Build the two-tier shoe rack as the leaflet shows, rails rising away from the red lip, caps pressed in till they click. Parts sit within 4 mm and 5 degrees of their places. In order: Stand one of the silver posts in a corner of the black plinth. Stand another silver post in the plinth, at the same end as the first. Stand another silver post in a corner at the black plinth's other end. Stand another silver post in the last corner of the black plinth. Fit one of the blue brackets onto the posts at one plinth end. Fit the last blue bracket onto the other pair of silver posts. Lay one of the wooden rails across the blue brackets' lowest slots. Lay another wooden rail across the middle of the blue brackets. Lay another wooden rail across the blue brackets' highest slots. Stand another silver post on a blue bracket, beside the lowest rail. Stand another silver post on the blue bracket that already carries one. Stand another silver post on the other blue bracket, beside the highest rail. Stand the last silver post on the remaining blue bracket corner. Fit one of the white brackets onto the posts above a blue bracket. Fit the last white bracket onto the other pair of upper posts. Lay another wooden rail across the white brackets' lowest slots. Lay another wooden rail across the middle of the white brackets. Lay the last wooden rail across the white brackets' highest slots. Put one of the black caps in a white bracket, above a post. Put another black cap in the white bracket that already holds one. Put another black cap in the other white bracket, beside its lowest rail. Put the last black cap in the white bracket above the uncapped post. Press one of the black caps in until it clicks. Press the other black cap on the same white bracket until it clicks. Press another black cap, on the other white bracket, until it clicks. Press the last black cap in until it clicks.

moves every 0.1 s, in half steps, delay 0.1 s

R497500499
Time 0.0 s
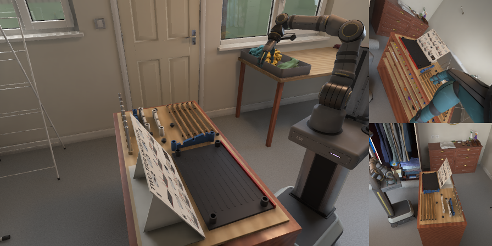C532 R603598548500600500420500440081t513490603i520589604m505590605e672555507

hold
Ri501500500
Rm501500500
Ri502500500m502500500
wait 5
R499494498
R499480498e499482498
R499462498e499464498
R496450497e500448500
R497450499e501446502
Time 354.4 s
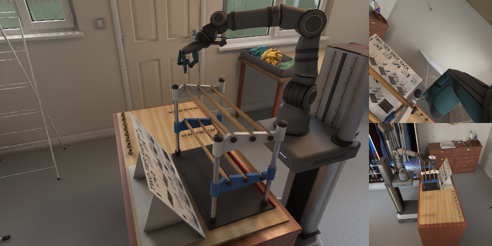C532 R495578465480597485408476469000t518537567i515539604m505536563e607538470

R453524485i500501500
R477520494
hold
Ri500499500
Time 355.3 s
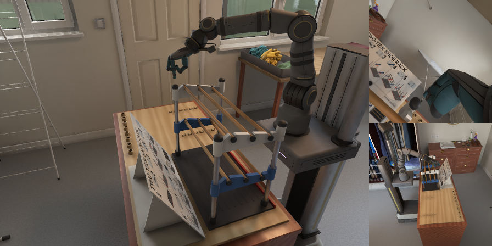C532 R487582462479597485408475469000t518537567i515539604m505536563e596540463

R497526499i500501501
R499532498
R498532501
R500530500
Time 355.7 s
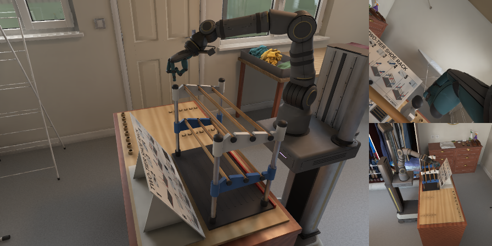C532 R487585462479597485408475469000t518537567i515539604m505536563e596540463

R498526501i499501500
R498524501
R500524500
R497528499i499503501
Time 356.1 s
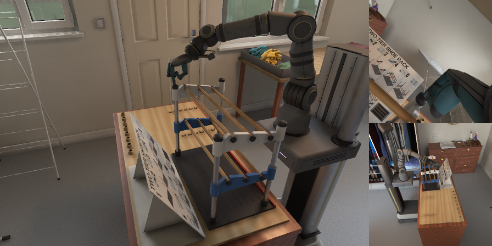C532 R487588462478596485408475470000t518537567i515539604m505536563e596540463

R497530499
R496532497
Ri500502501
hold
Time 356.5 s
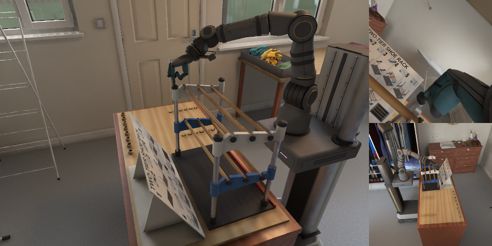C532 R487588463477596484408473470000t518537567i514543605m505536563e596540463

Ri500498499
hold
Ri501492498
R497526499i502489497
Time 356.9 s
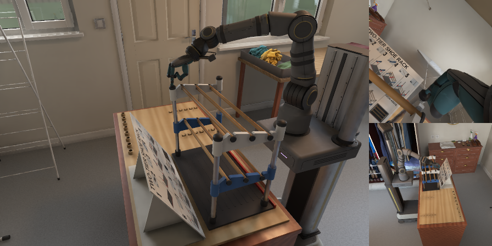C532 R487589462476596484409473470000t518537567i513550607m505536563e596540463

R497522499i502487497
R497518499
R497512499i502488496
R496504497i502489496
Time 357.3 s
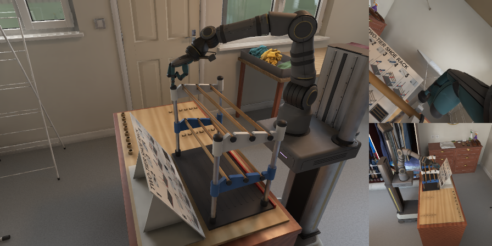C532 R487588463477596484409473470000t518537567i514545606m505536563e596540463

R496488497i502491496
R503464501i501492497
R521424505i501495498
R543390515i499504502
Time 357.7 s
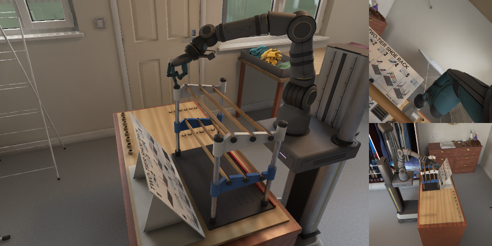C532 R487587462479597485408475469000t518537567i516533601m505536563e596540463

R563372520
R572376525i497505502
R568394524i498502501
R557418521i499502501
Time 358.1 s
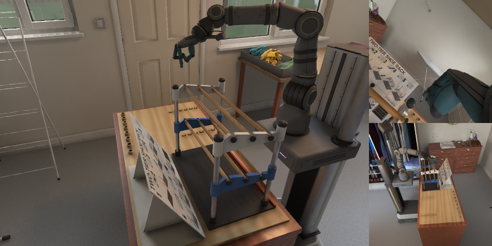C532 R495569464479597485408475469000t518537568i516537604m505536563e605538468

R540444514i499502501
R525466510
R513482505
hold
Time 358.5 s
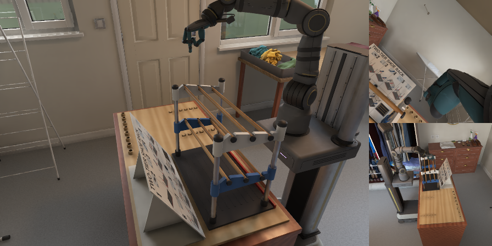C532 R503558467479597485408475469000t518537567i514540605m505536563e611538473

hold
hold
hold
Rt500501503i500504501m500500501
Rt499497519i500518504m500502513
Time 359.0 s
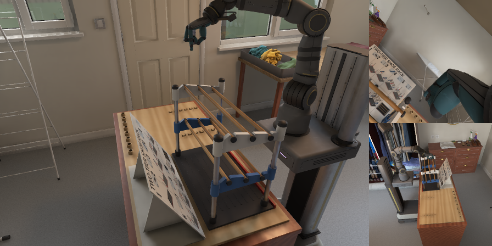C532 R504557467479597485408475469000t518537567i514541605m505536563e611538473

Rt497480534i502534503m499512531
Rt495459532i503537500m500538539
Rt496456517i505530496m501549528
R498500501t498471503i504518496m502540511
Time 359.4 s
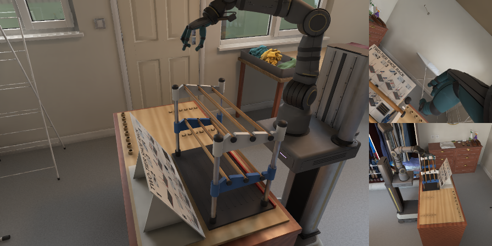C532 R504557467479597485408475469043t514511604i516576608m504558601e611538473

Rt499486498m501522501
hold
Ri501503499m500503500
hold
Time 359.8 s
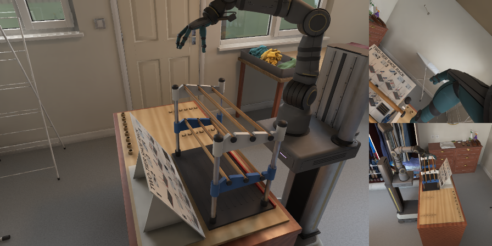C532 R504557467479597485408475469081t512490603i519587605m505590605e611538473

hold
hold
hold
hold
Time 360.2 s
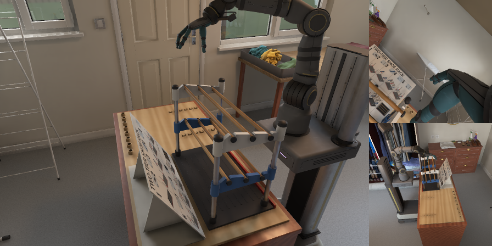C532 R504557467479597485408475469081t512490603i520588605m505590605e611538473

hold
hold
hold
hold
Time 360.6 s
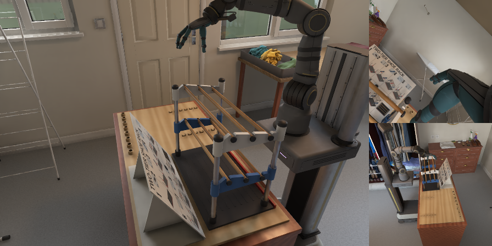C532 R504557467479597485408475469081t512490603i520588605m505590605e611538473

done
